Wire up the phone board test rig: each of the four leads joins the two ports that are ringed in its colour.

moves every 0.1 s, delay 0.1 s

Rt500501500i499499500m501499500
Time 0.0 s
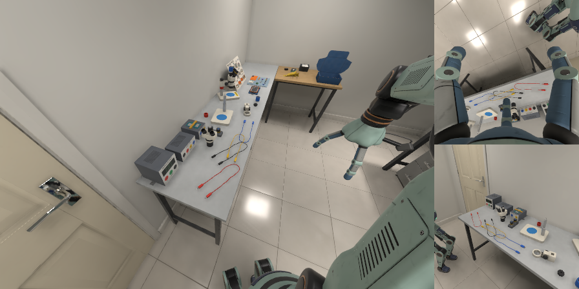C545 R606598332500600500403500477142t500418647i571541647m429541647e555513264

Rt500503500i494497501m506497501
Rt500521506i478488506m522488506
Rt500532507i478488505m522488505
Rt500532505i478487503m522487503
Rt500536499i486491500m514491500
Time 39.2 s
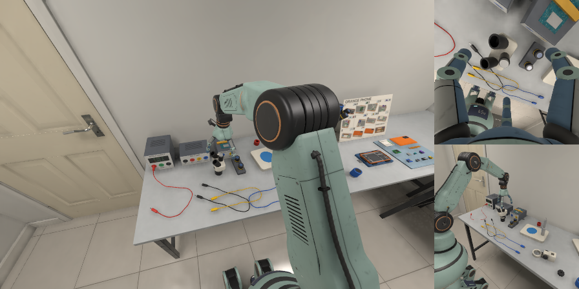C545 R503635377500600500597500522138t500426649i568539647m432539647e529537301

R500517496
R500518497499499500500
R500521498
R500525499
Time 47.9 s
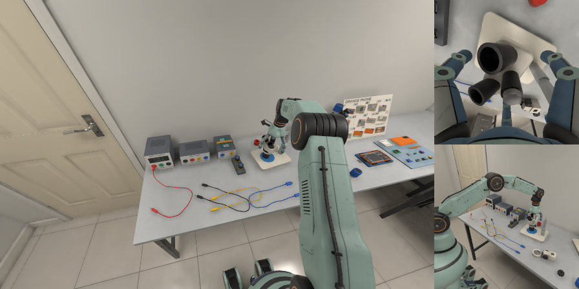C545 R578652402501600500597499523126t500428647i561536647m439536647e562561321

R500463499
R500463500
R500466501
R500480500
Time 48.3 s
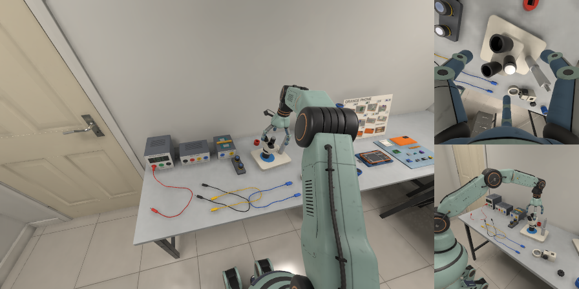C545 R578635402501600501597499523126t500429647i562535647m439536647e561556318

hold
hold
R500500500
Rt500509500i492496500m508495500
Rt500527502i479488502m521488502
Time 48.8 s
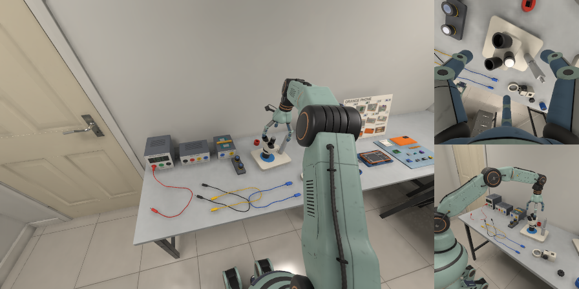C545 R578630402501600500597499523126t500429647i562535647m439536647e561555317

Rt500531502i479488502m521488502
Rt500528501i479488500m521488500
Rt500534491i484491498m516491498
Rt500535484i489494498
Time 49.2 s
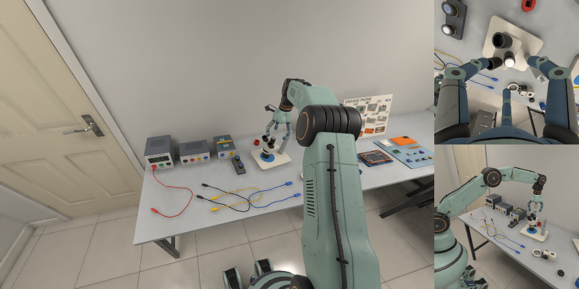C545 R578630402501600500597499523072t500460649i540523649m460523649e561555317

Rt500533481
Rt500525484
Rt500519487m501499500
Rt500517488
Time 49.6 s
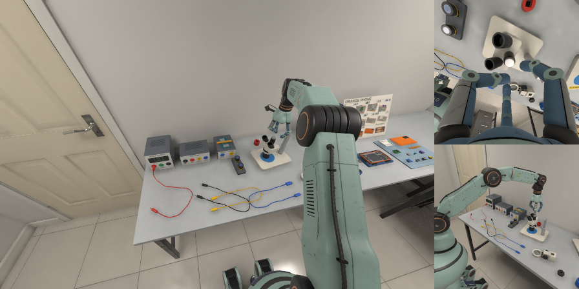C545 R578630402501600500597499523031t500502630i530517647m470518647e561555317

Rt500516488
Rt500515481
Rt500510484
Rt500505490i492495500m508495500
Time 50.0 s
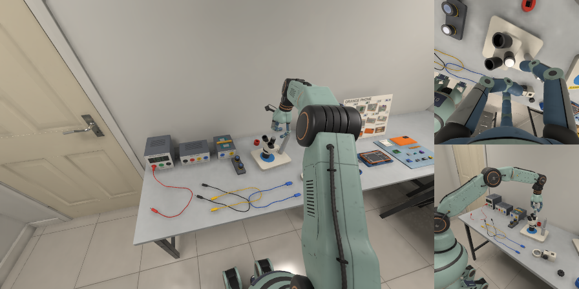C545 R578630402501600500597499523045t500523613i530517647m471517647e561555317

Rt500501494i491495502m509495502
Rt500500496i490494502m510494502
Ri489494500m511494500
Ri489494498m510494498
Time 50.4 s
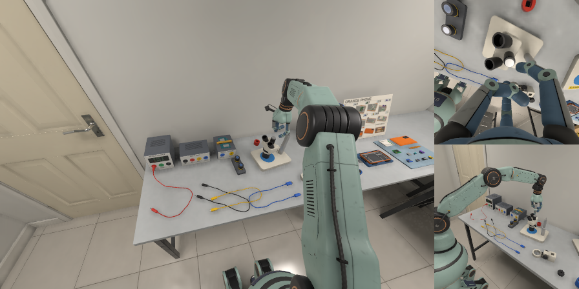C545 R578630402501600500597499523037t500528601i522513648m478513648e561555317

hold
hold
Rt500500501
hold
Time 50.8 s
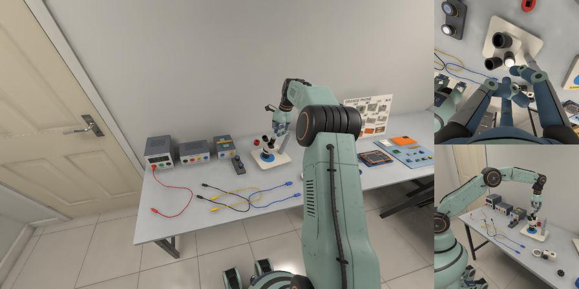C545 R578630402501600500597499523021t500528600i512507647m488507647e561555317

Rt500500501
Rt500500502
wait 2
R493501498500492501500
R486501496499483502500
R479501493499474502500t500500499
R474502491499468502500
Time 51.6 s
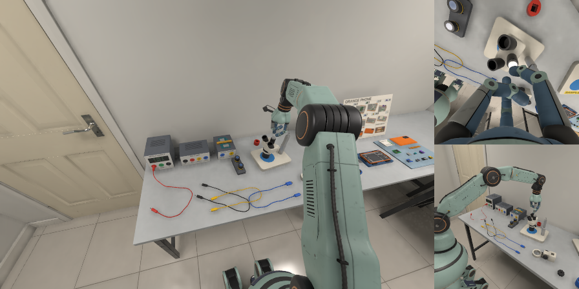C545 R575630402499600500594501535021t500528602i512507647m488507647e560554317

R472501490499466502500t500500499
R471502490498466502500
R471502491498465502500t500500501
R471502491498465501500
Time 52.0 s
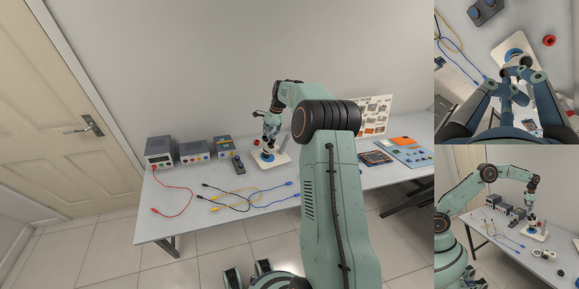C545 R564631397497600497566504575021t500528601i512507647m488507647e555549315

R472501491498466501500
R471501490497465501500
R472503491497465501500
R473506492496465500500
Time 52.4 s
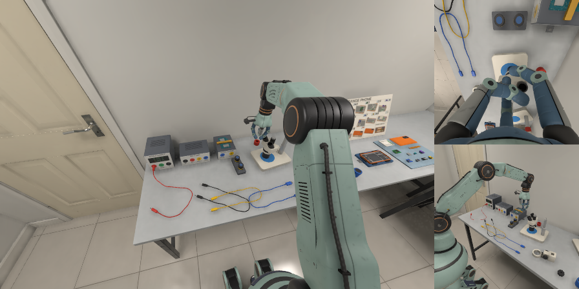C545 R551632393499600492519508598021t500528602i512507647m488507647e549547313

R475512493494466499500t500500499
R477518495493466499500
R478520496493466498500
R479520495493466496500
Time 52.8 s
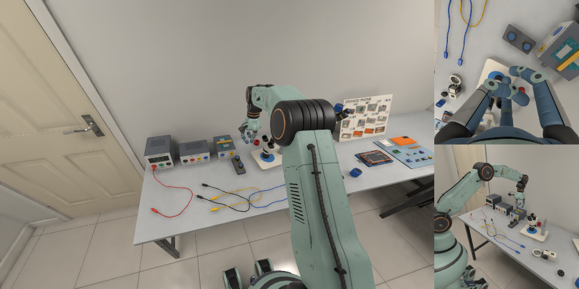C545 R541635390504599486474515595021t500528602i512507647m488507647e543551315

R478521494493466495500t500500501
R479520495494467494500
R479521495495466494500
R478520494495466493500
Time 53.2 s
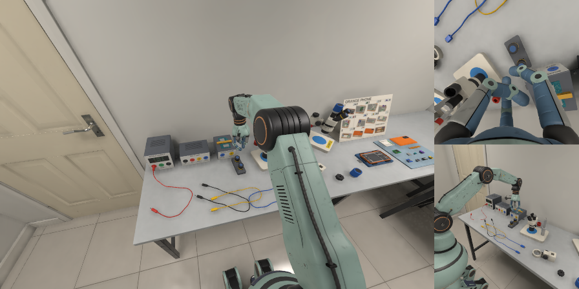C545 R532644388519596481432527568021t500528602i512507647m488507647e534557318

R479520493496467492500
R479522494498467492500
R481526494499467493500t500500499
R484533495500469493500
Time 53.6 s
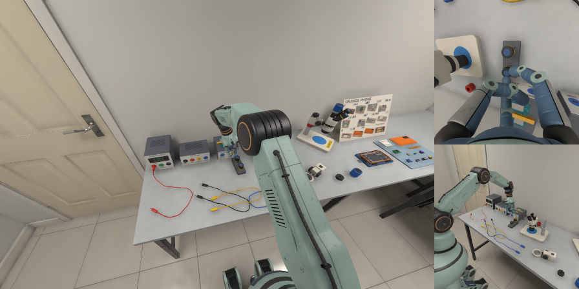C545 R522655385539592492410540519021t500528603i512507647m488507647e524558316

R492543497501474494500
R499550499501479495500
R505544501501487497500t500500501
R507533502501493499500
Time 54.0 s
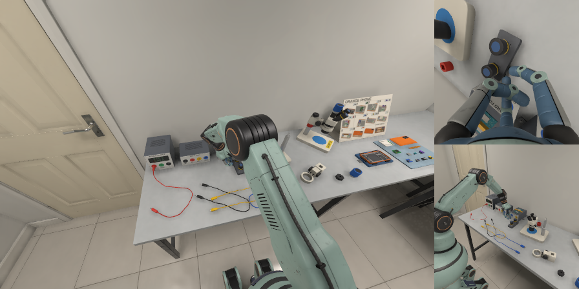C545 R519672385548587509414549483021t500528601i512507647m488507647e517563316

R505517501
R502505500500500500500
hold
R500500500
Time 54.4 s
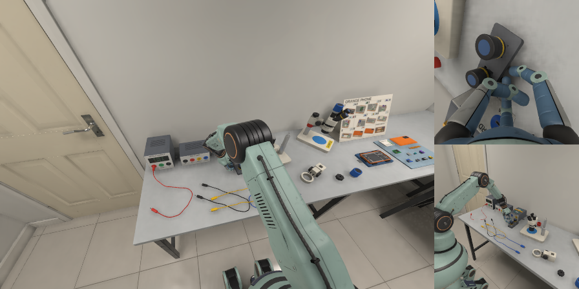C545 R520681385548587513416550478021t500528602i512507647m488507647e517567318

Rt500500499
R502500500
R505500501
R506500502
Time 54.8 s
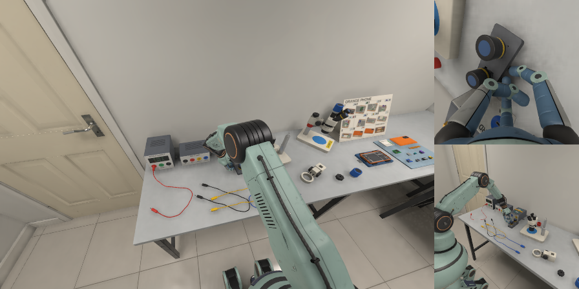C545 R521681385548587513416550478021t500528602i512507647m488507647e517567318

R506500502
R506500501t500500501
R506500501i500499500
R506501502i501498500m500497500
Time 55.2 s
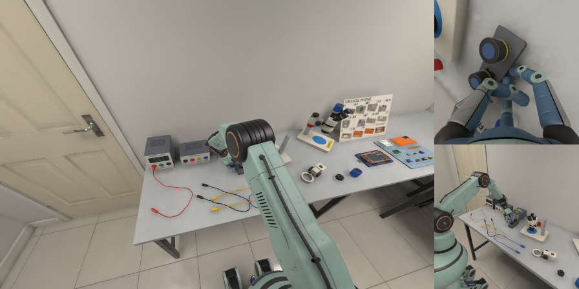C545 R523681386548587513416550478021t500528602i511508647m488508647e518567319

R507501502m500496500
R507500502i502497500m500496500
R507500501t500500499m500496500
R506500501
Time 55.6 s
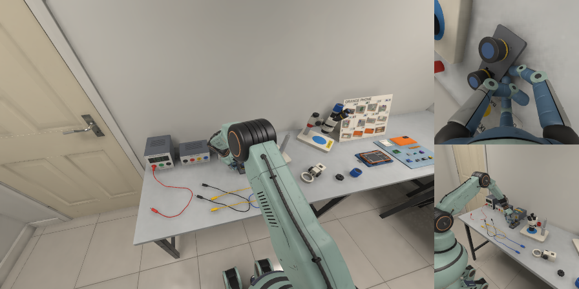C545 R526681386548587513416550478020t500528603i512506647m488506647e520567319

R506500502i500499500m500499500
R506500502i499501500m500501499
R506500502t500500501i498502500m500502499
R506500502i497503500m500503499
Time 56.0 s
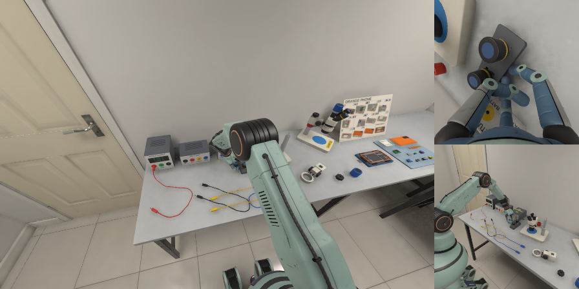C545 R528681387548587513416550478021t500528602i512506647m488506647e521567320

R506500502i498502499m500503499
R506501501i498500499m500502500
R504501501i500497499m500500501
Rt500500499i502494499m500497501
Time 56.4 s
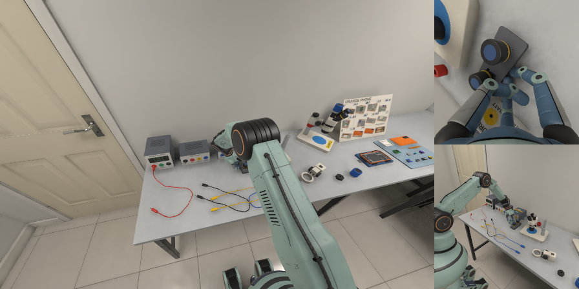C545 R531681388548587513416550478022t500528603i510510646m488509646e522566320

Ri503491500
Rt500500499i504490500
hold
Ri502497500
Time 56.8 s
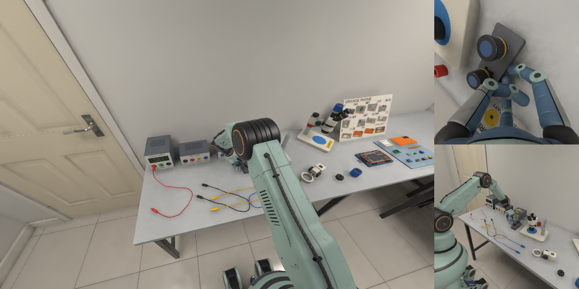C545 R531681388548587513416550478021t500528602i513504647m488507647e522567320

Rt500500501i499503500
Ri496509500
R497498499i497507500
R487491496500501500500i499503500
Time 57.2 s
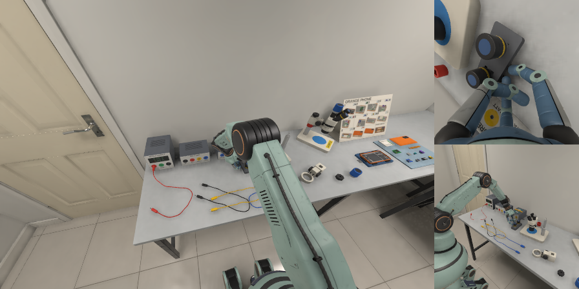C545 R531681388548587513416550478021t500528602i512506647m488506647e522567320

R479482490500506501500t500500499
R478469480499518504500t500500498i500499500
R481464474499528506500i500499500
R485471475500533506500
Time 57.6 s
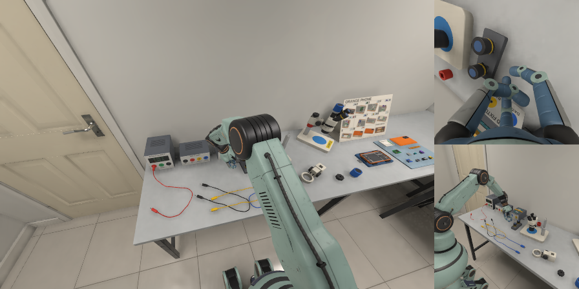C545 R523671381546589504412546494021t500528601i511507647m488506647e520562317

R489484479500534504500t500500501
R493495483499535502500
R495501484499536501500t500500502
R496504486499535500500
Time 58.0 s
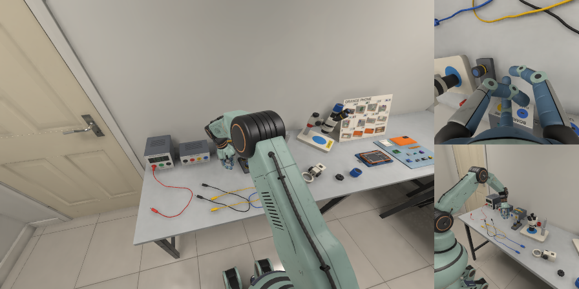C545 R518665372538591483418542539021t500528602i512507647m488506647e521558315

R496504486499535500500
R496504485499534500500
R497503485500534500500t500500499
R497503485500534500500t500500498
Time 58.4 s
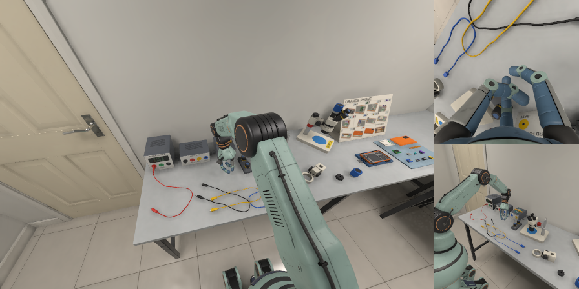C545 R516667365524591465448542575021t500528603i511507647m488506647e524561318

R496503486500534501500
R496504485499534501500
R497503485499534500500t500500501
R497503484500535500500
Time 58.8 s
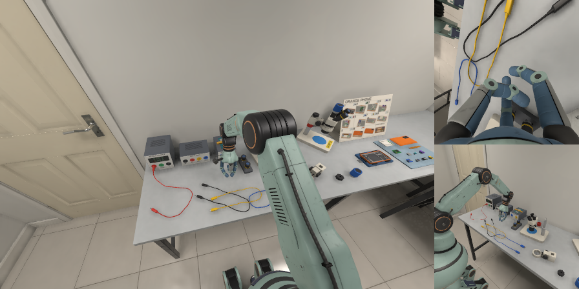C545 R514669358504591458492542590021t500528601i511507647m488506647e528558318

R496503484500535500500
R497503484500534500500t500500501
R497504484500533500500
R497503483500534501500
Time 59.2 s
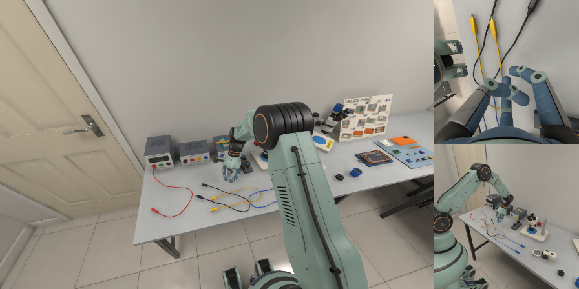C545 R512670351483591462538542582021t500528602i511507647m488506647e534552315

R496503483500534501500t500500499
R496503484500534500500t500500498
R496503484500533500500
R497502487500526500500
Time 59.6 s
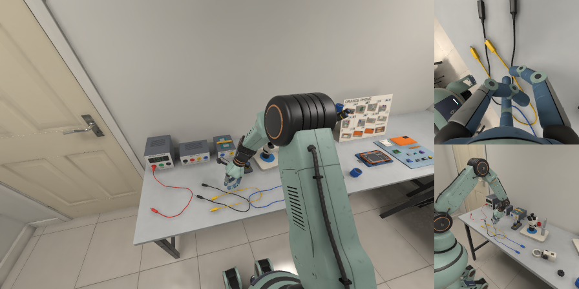C545 R509672344466591475574542553021t500528601i511507647m488506647e538544310

R499502491500519500500t500500501
R499501495
R500501499500502500500
R500500500t500500501
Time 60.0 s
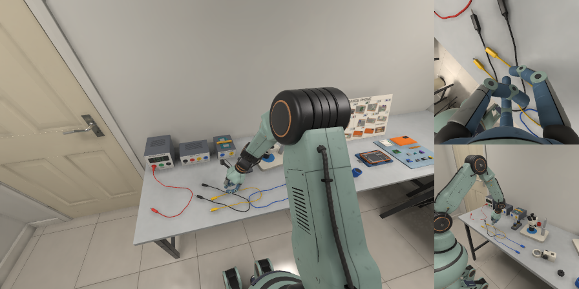C545 R508672341461591484584542535021t500528602i511507647m488506647e539540307

hold
R500496500
R499484500t500500499
R500470500t500500498
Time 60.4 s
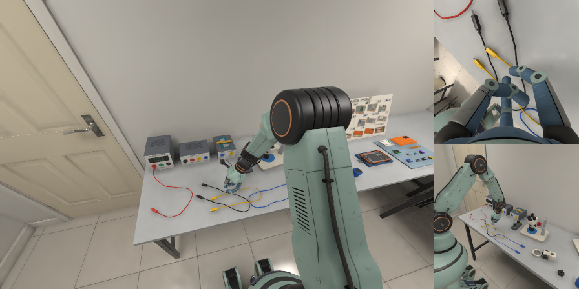C545 R509672341461591484584542535021t500528603i511507647m488506647e539540306

R504457500t500500499
R512452502
R530464507t500500501
R547478511t500500501
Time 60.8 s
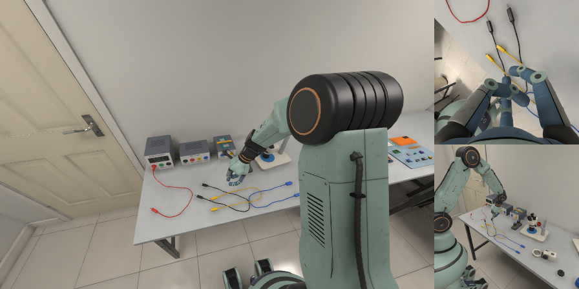C545 R512653342461591485584542535021t500528601i511507647m488506647e541530296

R554487513t500500501
R556489513
R555490513
R551490512
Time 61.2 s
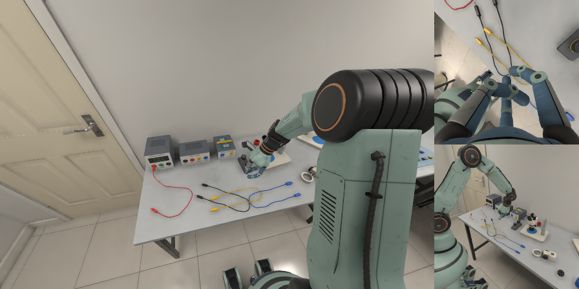C545 R536647348461591484584542535021t500528602i511507647m488506647e550529295

R542492510t500500499
R530495506
R515498503
hold
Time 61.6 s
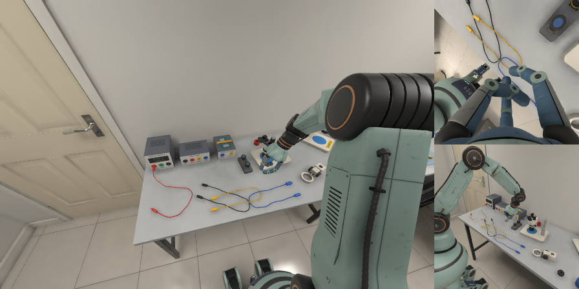C545 R552643351461591484584542534021t500528601i511507647m488506647e557530296

hold
Rt500500501
hold
hold
B500503500
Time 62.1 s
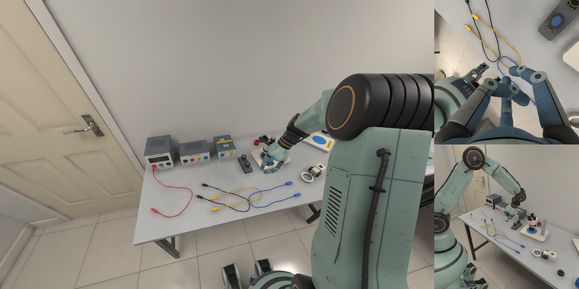C545 R553643351461591484584542535021t500528602i511507647m488506647e558531297

B500506500
Rt500500499 B500510500
B500515500
B501519500
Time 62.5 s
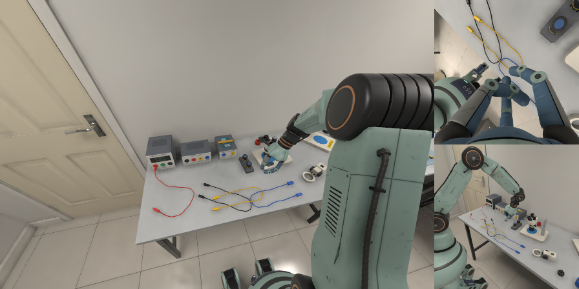C545 R552644351461591484584542535021t500528602i511507647m488506647e558531297

B501522500
B501525500
Rt500500501 B501527500
B501530500
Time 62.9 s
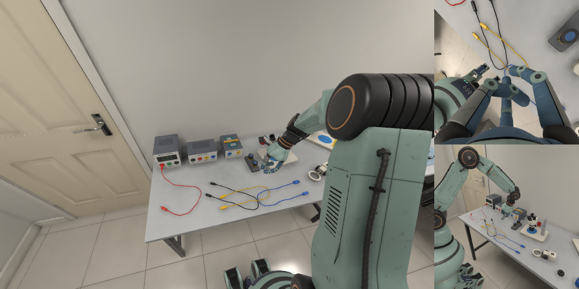C545 R553643351461591484584542535021t500528601i511507647m488506647e559531297

B500533500
B500535499
B501536499
Rt500500499 B501537500
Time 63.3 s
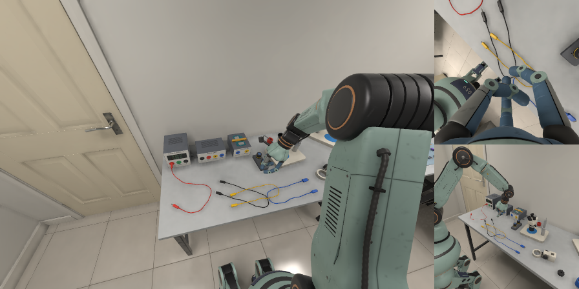C545 R553643352461591484584542535021t500528602i511507647m488506647e560531297

B501538500
B501538500
B501538500
B501537500
